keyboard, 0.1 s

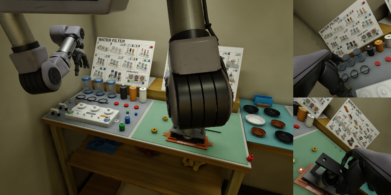R 196 405 667, 8 100 -2, 37 -1 93, 16, tips 14 24 109, 23 66 109, 5 45 63, -12 43 56, -28 40 51. L -340 333 940, 0 100 0, -13 0 -99, 96, tips 15 12 123, 26 -105 124, 5 -106 125, -16 -106 122, -40 -102 103. Base. Camera 569, 0 47 88, 100 -1 0

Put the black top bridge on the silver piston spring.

R> x16 thumb 1 0 -1 little 0 1 0
